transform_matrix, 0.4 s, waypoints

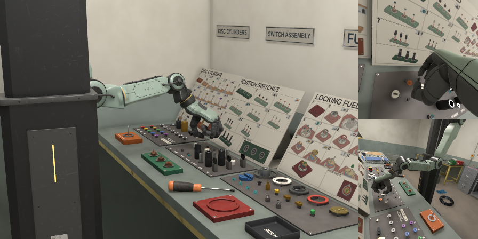R 189 -605 870, 12 -6 -99, -49 -87 -1, 8, tips 22 37 129, 24 76 131, 8 52 89, -13 49 79. Base. Camera -1456 63 1347, 92 -31 -22, -32 -95 -1
matrix: 0.863 -0.491 0.119 0.189 -0.488 -0.871 -0.059 -0.605 0.133 -0.007 -0.991 0.870; gripper: 0.008; thumb: 0.022 0.037 0.129; index: 0.024 0.076 0.131; middle: 0.008 0.052 0.089; ring: -0.013 0.049 0.079
base: 0.000 0.000 0.000

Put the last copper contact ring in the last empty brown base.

matrix: 0.860 -0.495 0.122 0.194 -0.491 -0.869 -0.066 -0.611 0.139 -0.003 -0.990 0.857; thumb: 0.022 0.038 0.129; index: 0.023 0.075 0.131
